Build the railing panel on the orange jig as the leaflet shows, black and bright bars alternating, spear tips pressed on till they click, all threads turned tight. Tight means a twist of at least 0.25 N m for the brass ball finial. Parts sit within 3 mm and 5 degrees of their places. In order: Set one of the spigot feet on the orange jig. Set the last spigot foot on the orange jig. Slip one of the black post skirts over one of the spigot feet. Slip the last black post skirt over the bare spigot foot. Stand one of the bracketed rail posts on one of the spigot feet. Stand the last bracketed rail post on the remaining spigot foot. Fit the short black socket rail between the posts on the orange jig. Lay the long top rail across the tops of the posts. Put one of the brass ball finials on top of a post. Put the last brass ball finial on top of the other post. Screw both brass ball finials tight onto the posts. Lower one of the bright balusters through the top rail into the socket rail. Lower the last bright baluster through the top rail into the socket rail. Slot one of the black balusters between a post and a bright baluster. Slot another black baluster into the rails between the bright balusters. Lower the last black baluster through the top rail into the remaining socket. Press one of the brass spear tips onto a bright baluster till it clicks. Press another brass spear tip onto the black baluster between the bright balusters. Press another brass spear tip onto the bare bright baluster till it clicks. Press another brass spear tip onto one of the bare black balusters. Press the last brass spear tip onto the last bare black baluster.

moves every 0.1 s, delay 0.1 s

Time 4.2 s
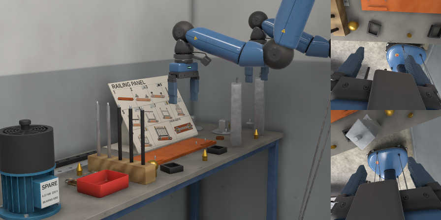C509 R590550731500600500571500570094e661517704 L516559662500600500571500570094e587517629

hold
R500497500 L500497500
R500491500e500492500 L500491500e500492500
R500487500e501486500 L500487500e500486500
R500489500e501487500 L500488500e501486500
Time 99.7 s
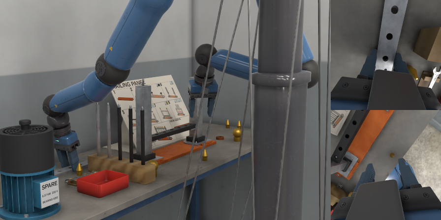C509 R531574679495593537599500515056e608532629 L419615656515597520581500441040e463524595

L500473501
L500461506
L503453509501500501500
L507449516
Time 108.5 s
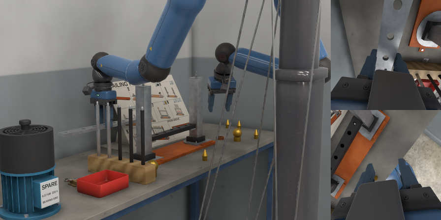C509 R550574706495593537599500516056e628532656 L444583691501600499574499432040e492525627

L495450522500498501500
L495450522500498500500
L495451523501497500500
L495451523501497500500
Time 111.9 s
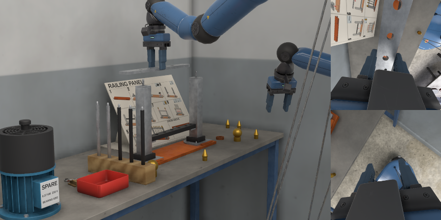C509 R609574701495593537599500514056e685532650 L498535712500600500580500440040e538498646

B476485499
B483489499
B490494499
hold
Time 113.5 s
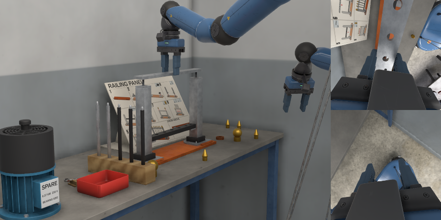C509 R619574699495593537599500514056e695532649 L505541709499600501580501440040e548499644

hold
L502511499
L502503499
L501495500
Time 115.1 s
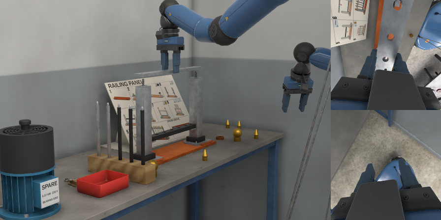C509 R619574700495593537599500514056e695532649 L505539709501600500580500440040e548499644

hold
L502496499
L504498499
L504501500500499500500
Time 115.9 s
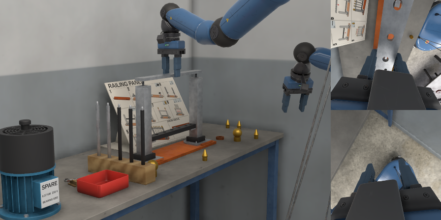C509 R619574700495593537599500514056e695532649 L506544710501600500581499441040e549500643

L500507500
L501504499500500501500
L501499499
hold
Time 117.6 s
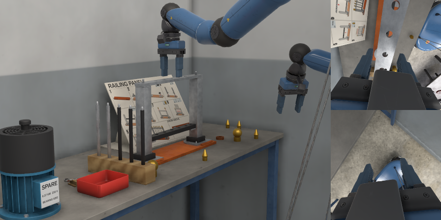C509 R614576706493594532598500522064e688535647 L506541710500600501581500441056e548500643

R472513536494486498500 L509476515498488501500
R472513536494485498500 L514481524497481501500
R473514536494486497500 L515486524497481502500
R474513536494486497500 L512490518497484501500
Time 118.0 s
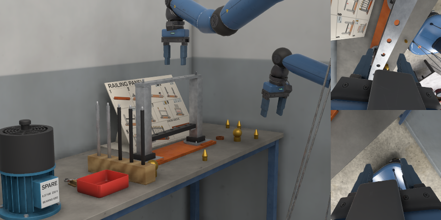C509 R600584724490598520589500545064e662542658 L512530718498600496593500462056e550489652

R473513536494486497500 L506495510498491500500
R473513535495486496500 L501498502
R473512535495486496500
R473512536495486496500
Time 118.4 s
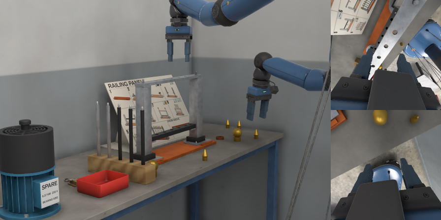C509 R589590741493599509577500563064e646541676 L513529721498600494595500470056e551484654

R474513536496486496500
R476513534496487495500
R480510529497489496500
R485507521498492497500
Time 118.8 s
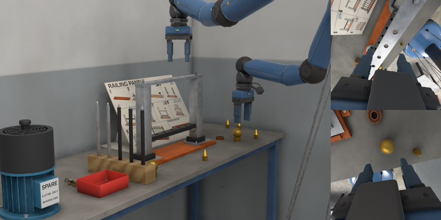C509 R578595756499600501563500578064e631534694 L513529721498600494595500470056e551484654

R492504511499495499500
hold
hold
hold
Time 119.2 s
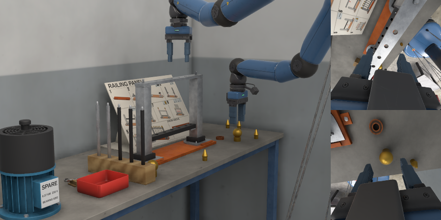C509 R576596759500600500560500580064e628531698 L513529721499600494595500470056e551484654

hold
hold
L499500501
hold
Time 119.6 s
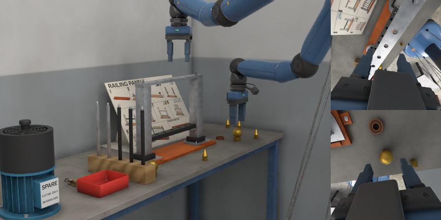C509 R576596759500600500560500580064e628531698 L513529721499600494595500470056e551484654

hold
hold
R501514500
R501529500 L500500500
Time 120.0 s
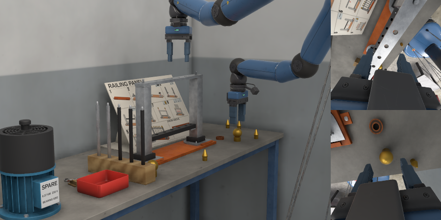C509 R576599759500600500560500580064e628531698 L513529721499600494595500470056e551484654

R501535500
R500534500500500499460
R500526500501500500460
R500515500501500500460
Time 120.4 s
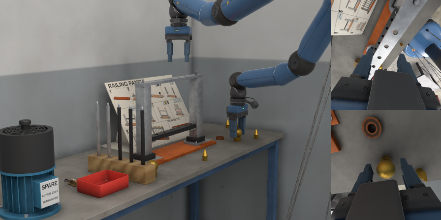C509 R576613759500600500560500580064e625529701 L513529721499600494595500470056e551484654

R501507499
hold
R500500500500500500460
R500500500500500500460
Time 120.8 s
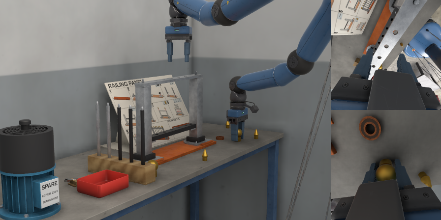C509 R577615759501600500560499580039e625529701 L513529721499600494595500470056e551484654

hold
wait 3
R500486500 L495502492505491499508
R500473500 L489504484510482498500
R499466498501500501500 L485505475512475498500
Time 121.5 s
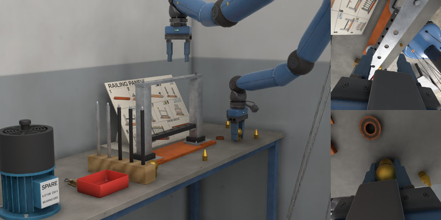C509 R577611759500600500560499580039e626530699 L512530719500600499598500479056e549492650

R499463495501500502500 L484505470513470499500
R497458491504500506500 L484507466513469499500
R495455487507500510500 L485508464511469499500
R494453483508500511500 L487508461509468499500
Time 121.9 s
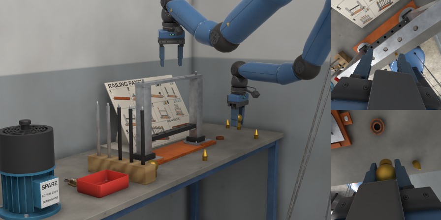C509 R575594756493600506560499580039e633535691 L504533706498598519597498523056e548511634

R493452481508500512500 L489508458508468499500
R492452481508500512500 L490509454507468498500
R492452482509500513500 L492511452506468496500
R492452482509500513500 L494516452504469495500
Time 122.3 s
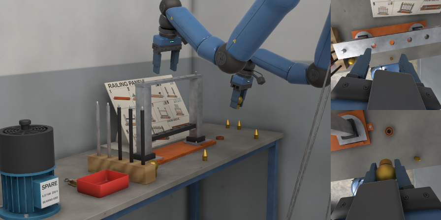C509 R572573748476595519560500580039e640540681 L499537686489596527574490566064e552524619

R493451482509500512500 L495521453502468494500
R493451481509500512500 L495526457501467495500
R493451482509500513500 L494532461499467495500
R493451482508500513500 L494537464498467495500
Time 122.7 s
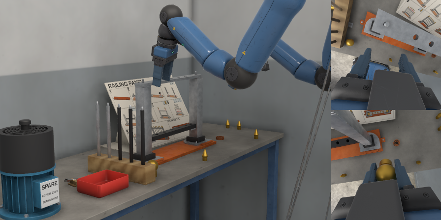C509 R569551740459585532560499580039e645541674 L496547666484596524532483593064e558532606

R493452482508500512500 L494540466497466495500
R494460485507499510500 L493542468497466494500
R495470489506499508500 L494543470497467493500
R498484494 L494545473497468493500
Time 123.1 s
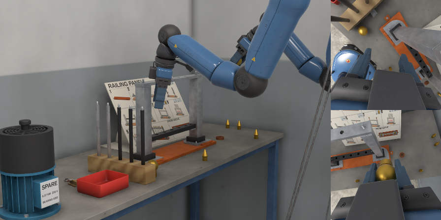C509 R566532733445573541560500580039e646542672 L493566651484598511480486597064e562536599

L495546475497468493500
R500499501 L495547477498468492500
L495544479499470492500
L496537483500476493500
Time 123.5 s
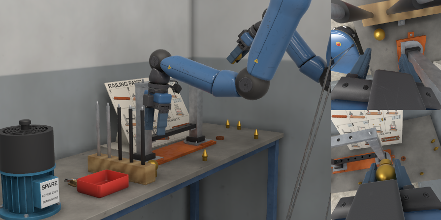C509 R566529732444571542560500580039e646542672 L490586641493600501435495576064e561536597

L498528488500483494500
L499514494500491497500
hold
hold
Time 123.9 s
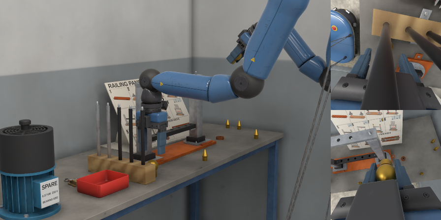C509 R566529732444571542560500580039e646542672 L489597636501600500420501560064e558535597

L500499500500500500500
hold
L500508500
L500522500
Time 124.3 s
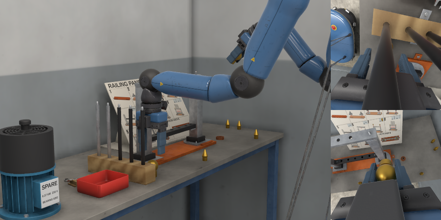C509 R566529732444571542560500580039e646542672 L489596636501600500420501560064e558535597

L500531500
L500534500
L500529500501500501460
L500520500501500501460
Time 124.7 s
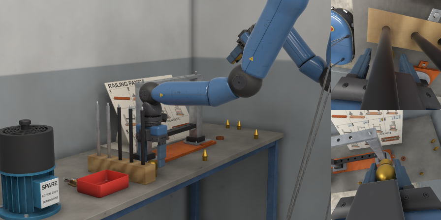C509 R566529732444571542560500580039e646542672 L489611636501600500420501560064e556534598

L500512500500500500460
hold
hold
L501499500500500501460
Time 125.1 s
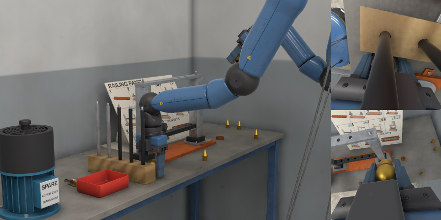C509 R566529732444571542560500580039e646542672 L489615636500600500420500560042e555533599

L501499500500500500490
L500499500500500500490
L500499500500500500490
hold
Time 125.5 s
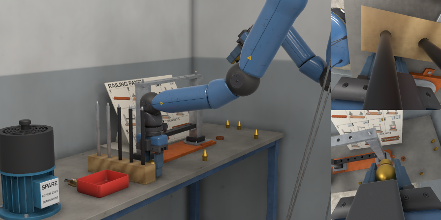C509 R566529732444571542560500580039e646542672 L489615636500600500420500560039e556533599

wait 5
L500499499
hold
hold
hold
R500498499 L500497500
R500492499e501493499 L500491500e501493500
R500484500e502484499 L501484500e501484500
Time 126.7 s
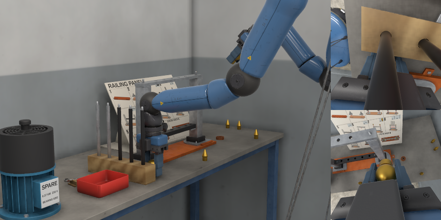C509 R566529732444571542560500580039e646542672 L489615636500600500420500560039e556533598

R501478500e501479500 L501478500e501479500
R501474499e498479502 L501474499e502480499
R501474500e497479502 L500474499e501481499
R500478500e500480500 L500478500e500480500
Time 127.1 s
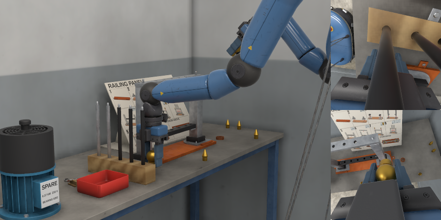C509 R566518732444571542560500580039e645531673 L489604636500600500420500560039e556523598

R500479500e501480499 L500480500e500480500
R500479500e501480499 L500479500e500480500
R500479500e501480499 L500479500e500480500
R501479499e501480499 L500479500e500480500
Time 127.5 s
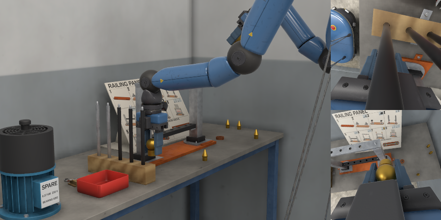C509 R566509732444571542560500580039e645522673 L489595636500600500420500560039e556514598

R501482499e503481498 L500482500e499480500
R500489500e505484496 L500488500e499482501
R500496500
hold
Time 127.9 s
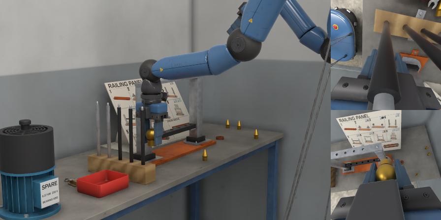C509 R566503732444571542560500580039e646515672 L489589636500600500420500560039e555507599

R500499500500500501500
hold
hold
R493505501498491496500 L499485505500499500500
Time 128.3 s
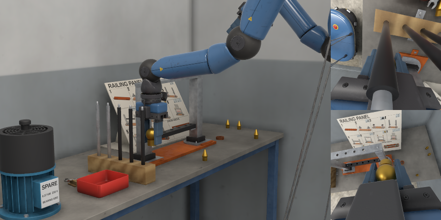C509 R566503732443571542560500580039e646516672 L489589636500600500420500560039e556507598

R485512502496481491500 L497470510500498500500
R479518504495474487500 L494460515500497500500
R476521505495470485500 L492455519500496500500
R475521506496468484500 L491453520500496500500
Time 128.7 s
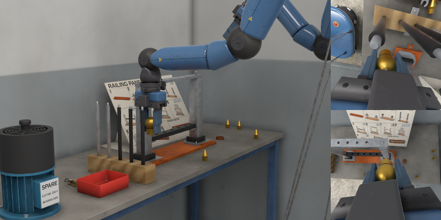C509 R560508733444579524538499593039e639513679 L488578640500600500418500557039e556507600

R476520505498468484500 L492453521500495500500
R477520505500468484500 L492453521500495500500
R477519506503468484500 L491453522500495500500
R477519508505468485500 L490455526500494500500
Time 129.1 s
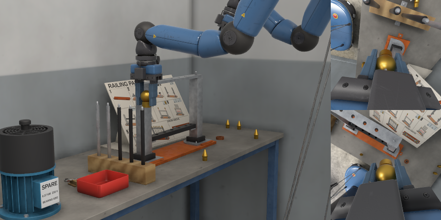C509 R547519736464593494482500598039e619502695 L483554651499600500414499550039e549501607

R478520509507468486500 L489459529500493499500
R478520510509468487500 L491464534500492499500
R478519511510469488500 L494469538500492500500
R481516511510474490500 L501479536501495500500
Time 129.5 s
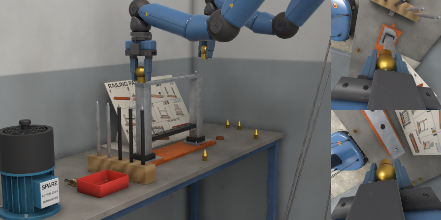C509 R537529741490599492437500578039e604491701 L479537665500600500408500540039e541491618

R485511508509480493500 L506488528501498500500
R493505504505489497500 L506494515
R499500501502497500500 L503497504
R501499499
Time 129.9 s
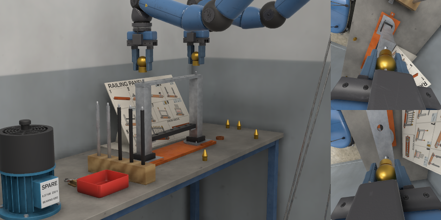C509 R532533744500600500420500560039e599486701 L481533675500600500407500537039e540487623

hold
hold
hold
hold
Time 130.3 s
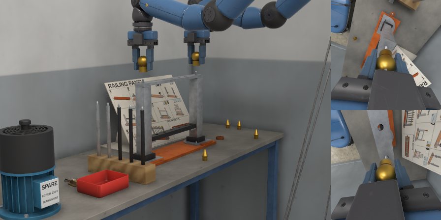C509 R532533744500600501420499560039e599486701 L481533675500600501407500537039e540487623

L500499500
hold
hold
hold
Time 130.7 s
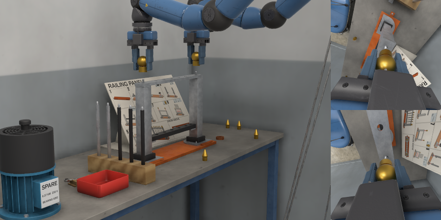C509 R532533744499600501420499560039e599486701 L481533675500600500407500537039e540487623

L500509499
L500518499
R500499500 L501516499
L501509500
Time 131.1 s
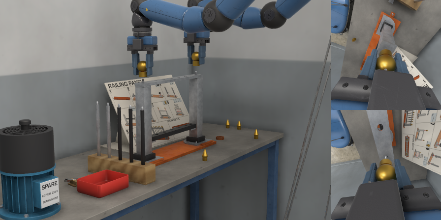C509 R532533744500600501420499560039e599486701 L481539675500600500407500537039e541488622

L501507500
L501506500
L501504499
L501501499
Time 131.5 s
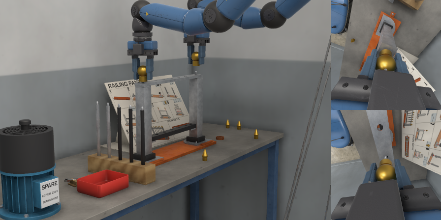C509 R532533744499600501420499560039e599486701 L481541675500600501407500537039e541488622

hold
hold
R500508500
R500516500
R500515500
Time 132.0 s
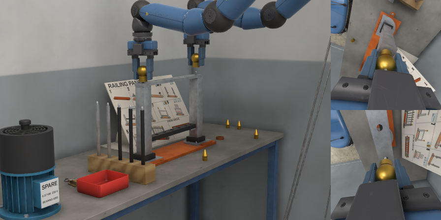C509 R532537744500600500420499560039e599486701 L481541675500600501407500537039e541488622

R500510500
R500508500
R500507499
R500504499
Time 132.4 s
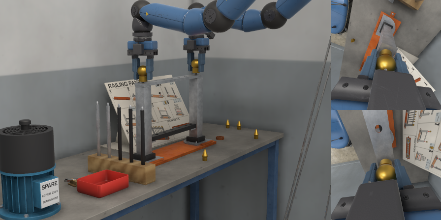C509 R532541744500600500420499560039e599487700 L481541675500600501407500537039e541488622

hold
hold
hold
R500501499 L500501499500503500500
R500501499500500499500 L500501499500522500500
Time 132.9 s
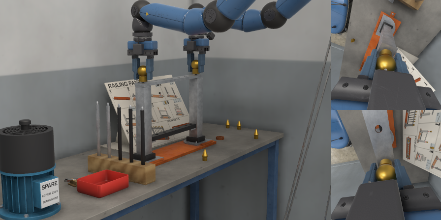C509 R532541744500600500420499560039e599486701 L481541675500600501407500538039e541488622

R500501499499504499500 L500501499500542500500
R500501499499523500500 L501501499500551500500
R500501499500542500500 L501501500500553500500
R500501499500551500500 L500501500500553500500
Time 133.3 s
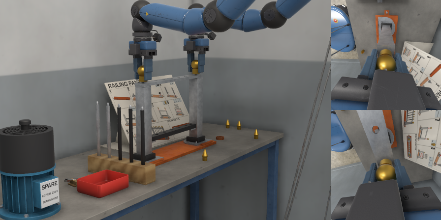C509 R532541744500600500430500571039e599486701 L481541675500600500439500579039e541488622

R500501499499553500500 L501501499500553500500
R500501499499553500500 L501501499500553500500
R500501499499552500500 L500501499500553500500
R500501499499553500500 L500501499500553500500
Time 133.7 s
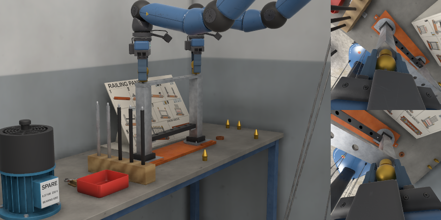C509 R532541744500600500511500599039e599486700 L481541675500600500524500597039e541488623

R500501499499553500500 L500501499500553500500
R500501500499553500500 L500501499500553500500
R500501500500553500500 L500501499500553500500
R500501500500553501500 L500501499500552500500
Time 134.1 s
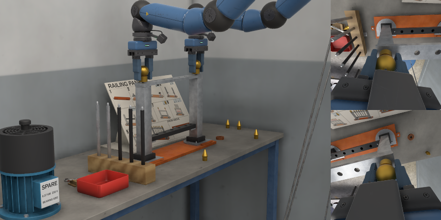C509 R532541744500600500579500561039e599486700 L481541675500600500587500549039e541488623

R500501500500553501500 L500501499500552500500
R500501500500553501500 L500501499500553500500
R500500500500552501500 L500501499500553500500
R500500500500553501500 L500501499500553500500
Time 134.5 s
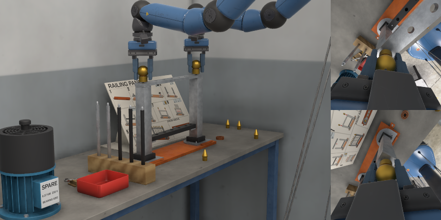C509 R531541743500600500599500485039e599486700 L481541675500600500596500471039e541488623

R500500500500553501500 L500501499500552500500
R500500500500552501500 L500500499500552500500
R501500500500552501500 L500500499500553500500
R501500500500552501500 L500500499500553500500
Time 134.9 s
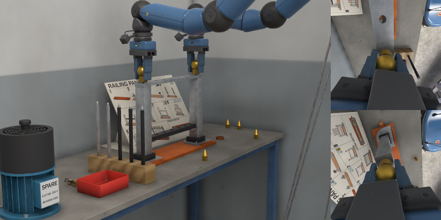C509 R531541743500600500558500419039e599486701 L481541675500600500546500411039e541488622

R501500500500553500500 L500500499500552500500
R500500500500553500500 L500500499500552500500
R501500500500548500500 L500500499500549500500
R501500500501530500500 L500500499500530500500
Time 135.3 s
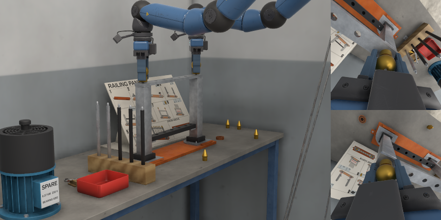C509 R531541744500600500482500402039e599486701 L481541675500600500468500405039e541488622

L500500499500510500500
hold
hold
R501501500500500500512 L500501499500500500512
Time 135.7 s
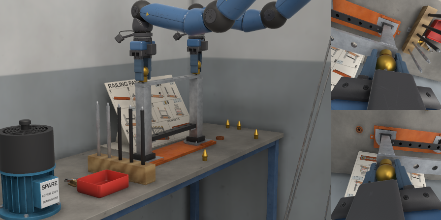C509 R531541744500600500465500406039e599486701 L481541675500600500452500412039e541488622

hold
hold
R500500500
hold
